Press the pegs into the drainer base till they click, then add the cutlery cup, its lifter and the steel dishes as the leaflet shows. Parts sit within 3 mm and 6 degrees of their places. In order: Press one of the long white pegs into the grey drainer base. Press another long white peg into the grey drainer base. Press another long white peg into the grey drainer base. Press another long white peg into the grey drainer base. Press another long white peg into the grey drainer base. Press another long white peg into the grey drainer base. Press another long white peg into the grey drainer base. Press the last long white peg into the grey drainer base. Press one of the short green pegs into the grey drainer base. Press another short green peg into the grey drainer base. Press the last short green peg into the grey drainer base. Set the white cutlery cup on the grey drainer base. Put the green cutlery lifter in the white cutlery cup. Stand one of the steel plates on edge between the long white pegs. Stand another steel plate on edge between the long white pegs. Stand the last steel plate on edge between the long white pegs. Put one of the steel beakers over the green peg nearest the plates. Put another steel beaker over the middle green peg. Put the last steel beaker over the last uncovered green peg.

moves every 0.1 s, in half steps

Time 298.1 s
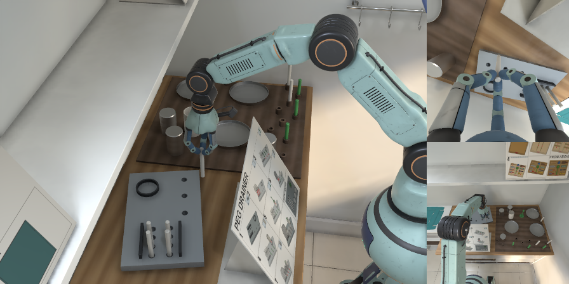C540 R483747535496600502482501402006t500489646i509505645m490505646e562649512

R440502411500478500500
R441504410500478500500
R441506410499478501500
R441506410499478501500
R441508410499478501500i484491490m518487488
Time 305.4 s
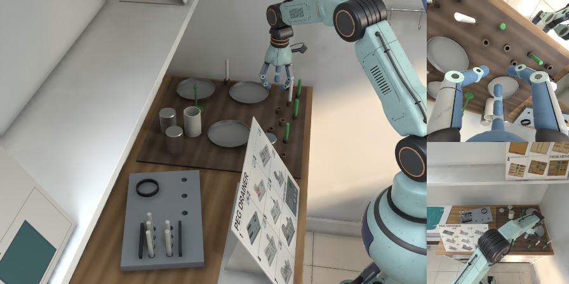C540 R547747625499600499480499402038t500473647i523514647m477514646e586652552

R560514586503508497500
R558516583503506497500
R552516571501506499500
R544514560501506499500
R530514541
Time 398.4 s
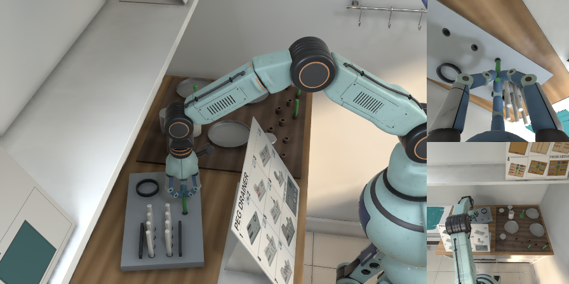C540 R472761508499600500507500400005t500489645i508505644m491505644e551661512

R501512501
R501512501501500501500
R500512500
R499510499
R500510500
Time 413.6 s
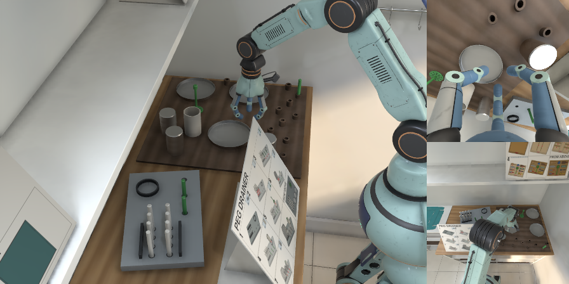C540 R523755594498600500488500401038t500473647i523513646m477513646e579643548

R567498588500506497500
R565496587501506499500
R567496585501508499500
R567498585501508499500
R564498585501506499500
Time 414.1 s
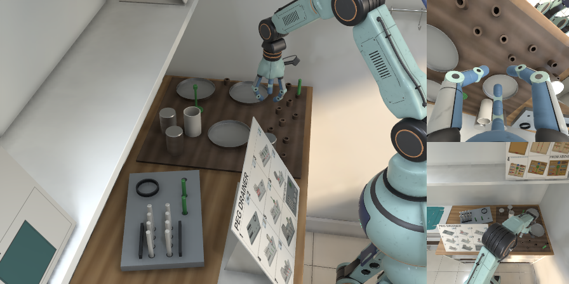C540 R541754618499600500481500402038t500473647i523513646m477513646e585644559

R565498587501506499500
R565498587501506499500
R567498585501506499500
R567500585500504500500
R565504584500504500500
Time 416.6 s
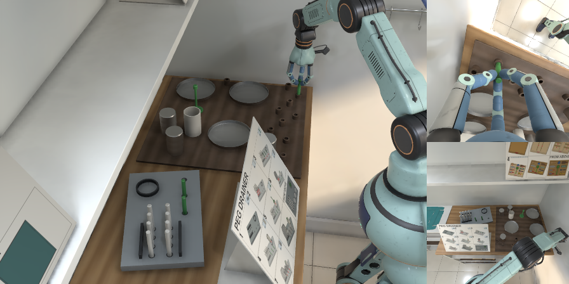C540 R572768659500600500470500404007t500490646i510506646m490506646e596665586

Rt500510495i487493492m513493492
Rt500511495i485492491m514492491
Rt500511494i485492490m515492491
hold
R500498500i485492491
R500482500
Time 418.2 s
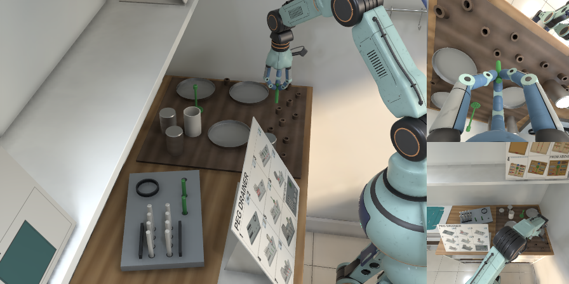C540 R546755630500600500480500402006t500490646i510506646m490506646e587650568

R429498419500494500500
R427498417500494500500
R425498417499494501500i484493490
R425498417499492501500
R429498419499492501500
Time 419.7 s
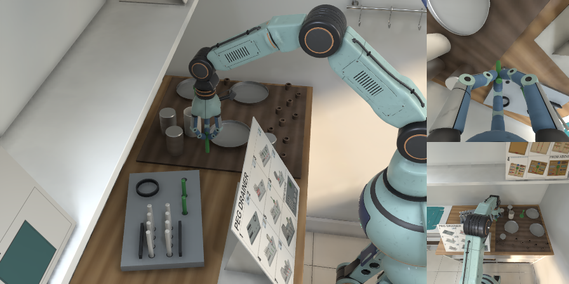C540 R486754562500600501499501400006t500491646i510506646m490506646e561653537

R427506420499494501500
R429512422500494500500
R441520432500492500500
R456526448499492501500
R474528472499494501500
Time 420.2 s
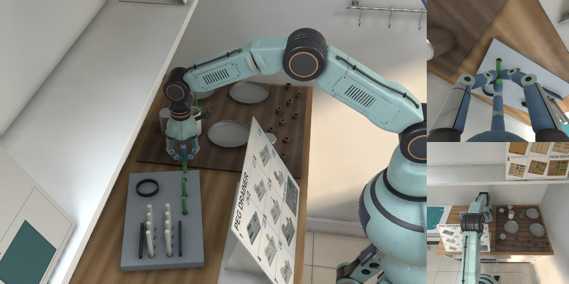C540 R470759544501600500505500400006t500491646i510506646m490506646e550665529

R492526491
R499516499
hold
hold
R503506506497500503500
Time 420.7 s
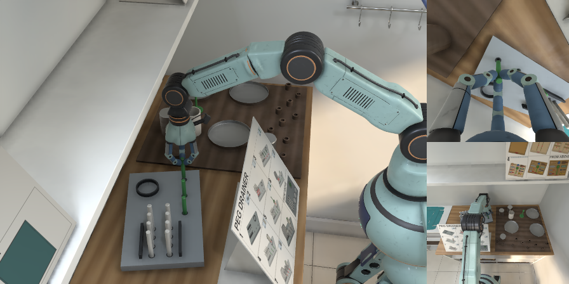C540 R469762543500600500506500400006t500491646i510506646m490506646e548667528

R504512507496500504500
R504514504497500503500
R500512500
R499514499
R500512500
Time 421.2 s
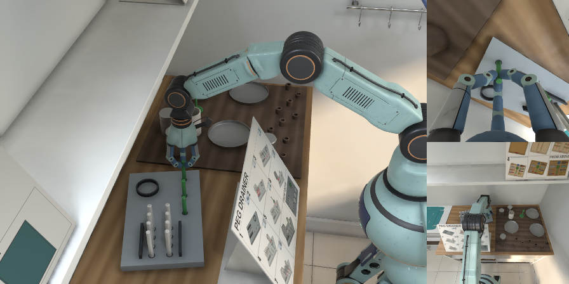C540 R470765544498600498506498400006t500491646i510506646m490506646e548667529

Rm517493489
R500504500
Ri483493490m517492489
Ri482492489m518492489
R500504500t500512493i481492488m519491488
R500510500
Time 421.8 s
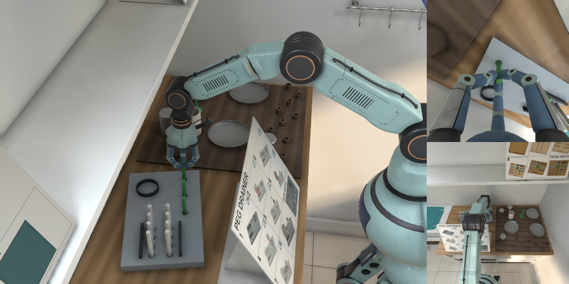C540 R470766544498600498506498400006t500491645i510506646m490506645e548667530

R500518500
R500522500t500513493i480491488
R500522500
R501526499m521490487
R501528499
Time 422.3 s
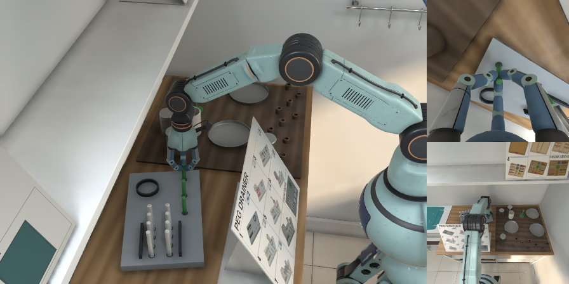C540 R470769544498600498506498400006t500491645i510507645m490507645e547669530

R500524500t500514492i481488487m519488487
hold
hold
R501516499t500511494i485491491m515491491
R501510499t500504498i494497497m505497497
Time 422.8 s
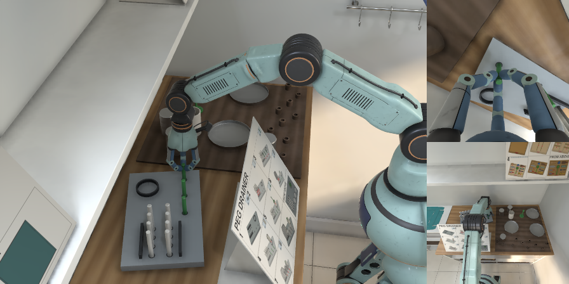C540 R470769544498600498506498400006t500491645i510506645m490506645e547669530

R500508500t500499500i501501500m499501500
R500504500t500497500i502502500m498502500
Rt500495500i504502500m496502500
R500498500t500480501i516509501m485509501
R500482500t500471501i527515501m472516501
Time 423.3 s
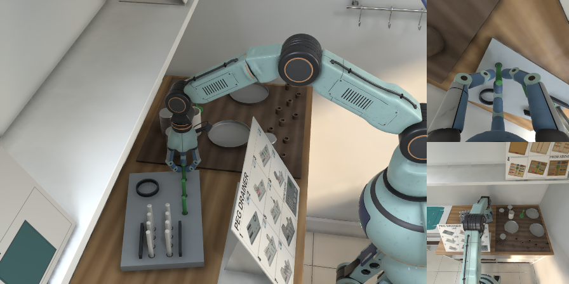C540 R470769544498600498506498400019t500484646i515509645m485509645e548669530

R501466504t500466501i529517501m470517501
R503462524501498501500i521512500m479512500
R503462548503498503500t500487500
R505466574504498504500i504502500
R507470594505496506500
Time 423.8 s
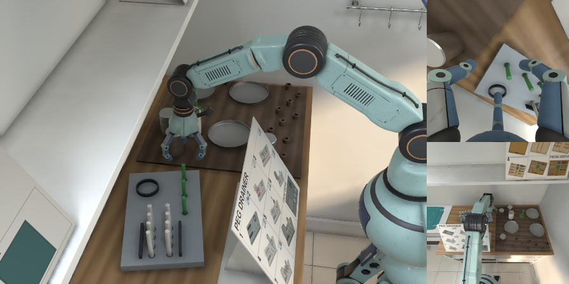C540 R470759554496600500508500400085t500450647i544525646m456526646e551665533

R506474605507496507500
R508478609508496509500
R509484608508496506500
R508486609508496506500
R508492609507496507500
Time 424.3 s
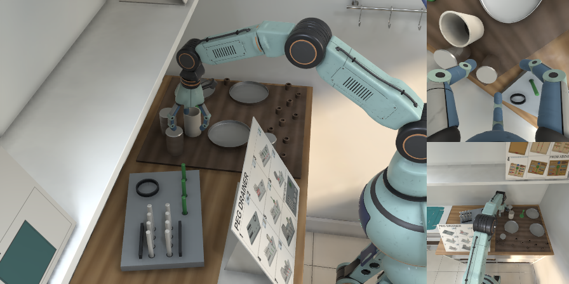C540 R472754584489599506511507401086t500449647i544526646m456526646e554666545

R508498604507496507500
R507502591507498507500
R506508575505498506500
R503512548504498504500
R500516527
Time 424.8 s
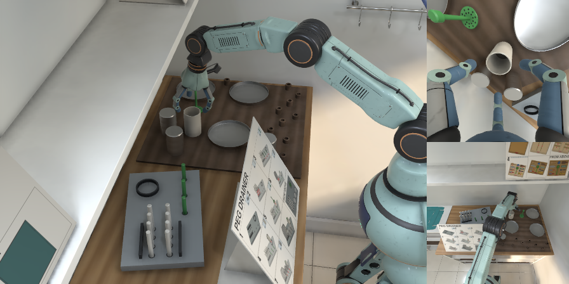C540 R474755606483598509514512402086t500449647i544526647m456526646e556672556

R498508510
hold
hold
R504518499m501499500
R507534499t500507500i492495500m508495500
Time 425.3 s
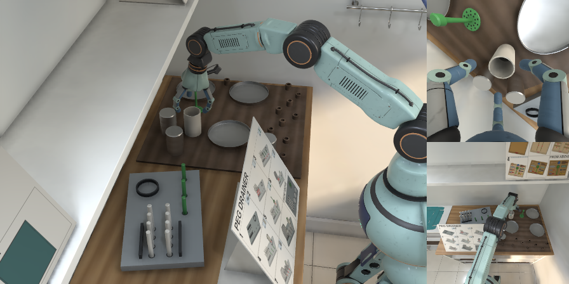C540 R474757607483598510514512402086t500449647i544526647m456526646e555673557

R506540500t500503500i497498500m503498500
R503540500t500510499i488493499m511493499
R500534500t500499500i501501500m499501500
R499528499
R500516500
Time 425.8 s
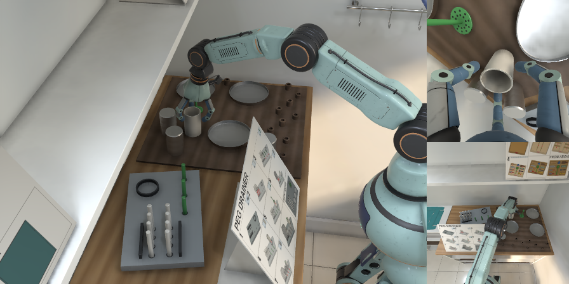C540 R474767607483598510514512402074t500454647i538522646m462522646e554676557

R501506499
hold
R500500500
Rt500506500i495497500m505497500
Rt500512500i490494500m510494500
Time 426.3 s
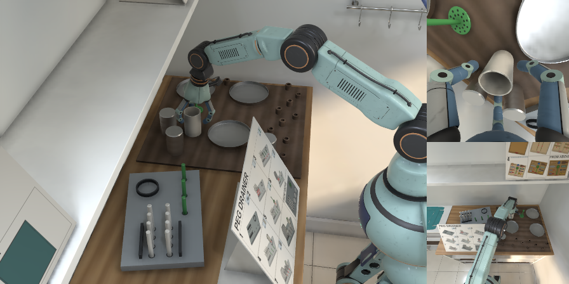C540 R474768607483598510514512402074t500455647i539523647m461523646e554677557

Rt500512500i490494500m510494500
Rt500503499i496497499m504497499
Rt500513496i483490495m517490495
Rt500523492i472484488m528484488
Rt500529489i467481483m533481483
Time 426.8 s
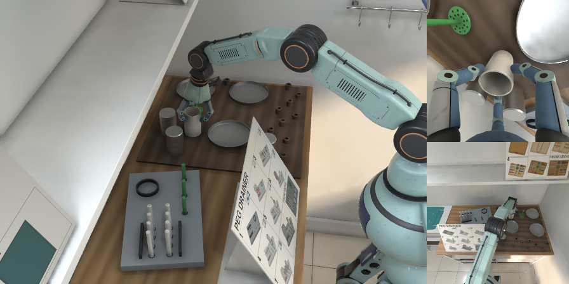C540 R474768607483598510514512402052t500465646i529516646m471517645e554677557

Rt500526490i469483484m531482484
Rt500523492i472484487m528483487
Rt500521493i475486489m525484489
Rt500519494i477487490m522485490
R500496500t500517495i479488492m520486492
R502482496i479489492
R502466490501498501500t500516495i480489493m519487493
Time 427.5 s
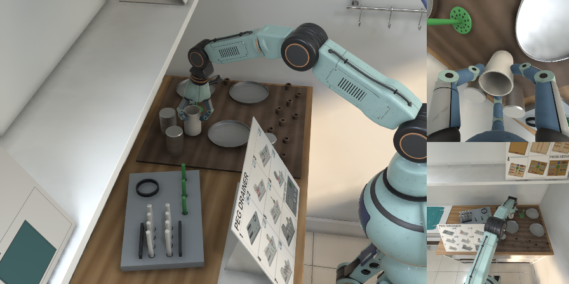C540 R475765607483598510514513402052t500466646i529517646m471517646e555675557

R507452478503494503500i481490493
R510442464503492503500m519488493
R510434448503490503500t500515495i482490493m518488493
R509430435503488503500t500514496i483490494
R501434424503486506500m517489494
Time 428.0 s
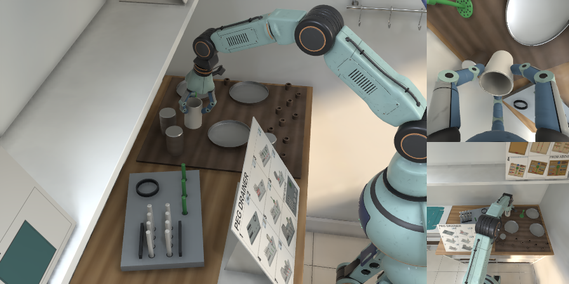C540 R477748593478597511522516404052t500465646i529517646m470517646e561659548

R490448415500484506500i484490494
R477466413500484503500
R466482409500484503500i484491494
R456498410500486503500
R450510413499486501500
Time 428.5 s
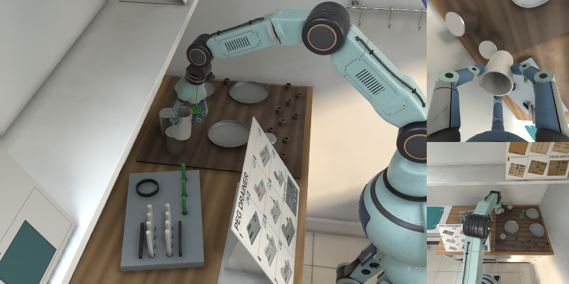C540 R468742569473596509535518408052t500465646i529517646m470517646e562651537

R446518414499486499500
R443524417499486499500
R443528422499488499500
R443532422499488496500
R443536425497488494500
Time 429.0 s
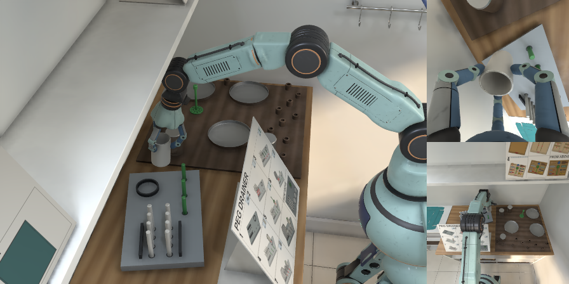C540 R453750546476597505547516413052t500465646i529517646m470517646e551663529

R445536431497490494500
R453536440499490496500
R464530454499492496500
R477526469500494497500
R487520485
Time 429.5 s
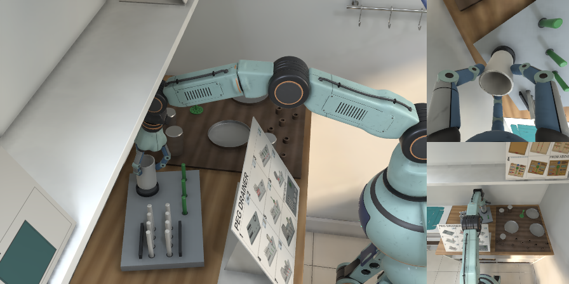C540 R443758533480598502554513417052t500465646i529517646m470517646e541681523

R496510496
hold
hold
R499504501499500496500
R497510503499500493500
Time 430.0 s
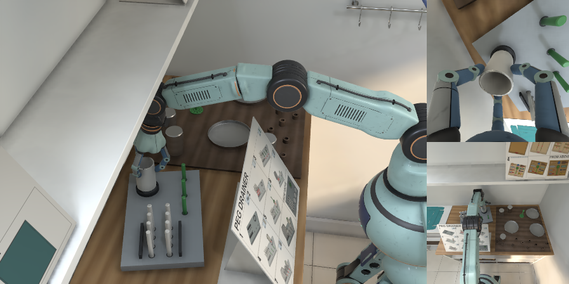C540 R443760533482598502554512417052t500465646i529517646m470517646e540684523

R497512503
R500508500
R503508500
R501512501
R499514501
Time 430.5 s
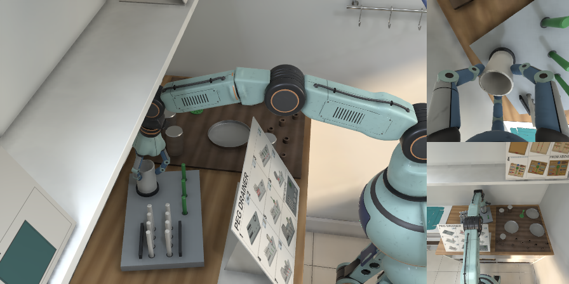C540 R443763534483598502554511417052t500465646i529517646m470517646e539687523

R500514500
R500508500
R500502500
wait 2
Rt500507499i492495498m509494498
Rt500499500i499500500m501500500
Rt500498500i502501500m498501500
Rt500496500i504502500m497502500
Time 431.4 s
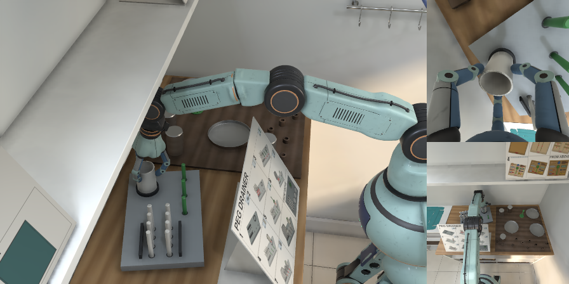C540 R443764534483598502554511417055t500463646i530517646m469518646e538687523

Rt500490500i510506500m491505500
Rt500488500i512507500m489506500
Rt500492500i509505500m492505500
hold
hold
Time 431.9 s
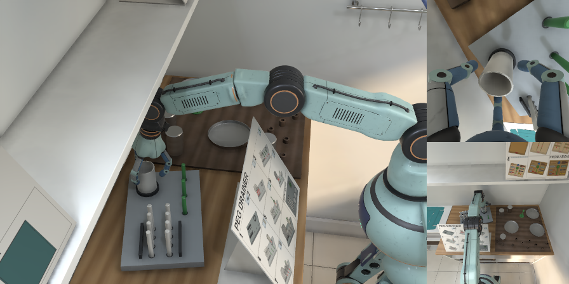C540 R443764534483598502554511417080t500452646i541524646m459524646e538688523

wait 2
R500498500
R500488500
R500474500
R500462500
R500456500
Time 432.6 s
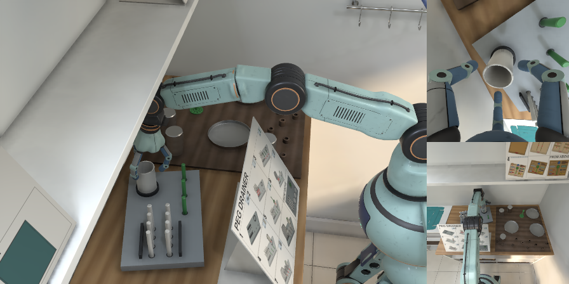C540 R443758534483598502554511417080t500452646i541524646m459524646e539686523

R500462500
hold
R500498500
hold
hold
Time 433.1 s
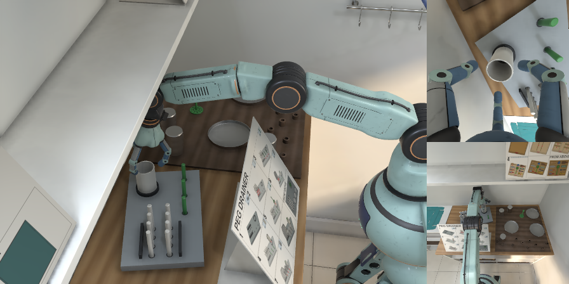C540 R442754534483598502554511417080t500452646i541524646m459524646e539685523

R508498520500506500500t500512500i490494500m510494500
R516494545500512503500
R524492570498520507500t500512500i490494500m510494500
R529490585498526507500t500501500i497498500m503498500
R534488596498528507500t500508498i490494498m510494498
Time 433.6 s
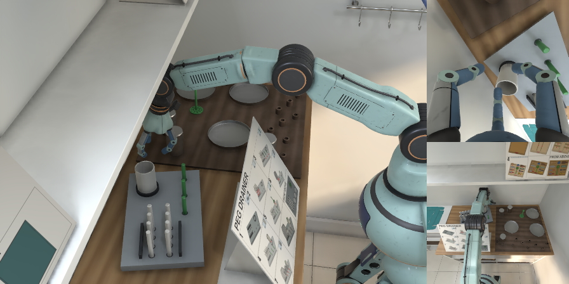C540 R448753550479598504539512409057t500464647i532518646m469518646e544676529

R535488601500530508500t500505500i496498500m503498500
R533490602500530508500t500504500m503498500
R533490602500530508500t500506499i492495498m508495498
R535490606500530508500t500516494i478487491m522487491
R533490602500530508500t500504499i495497499m505497499
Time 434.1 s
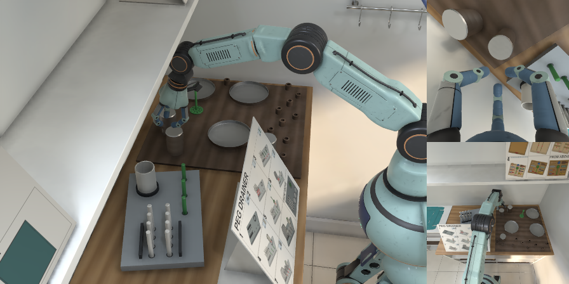C540 R457750579473596510510513401022t500478643i516509642m484509642e551667541

R533490602500532508500t500495502i506504503m494504503
R535490604500532508500i513508505
R535492601500530508500
R535494604500530508500
R533496602500530508500
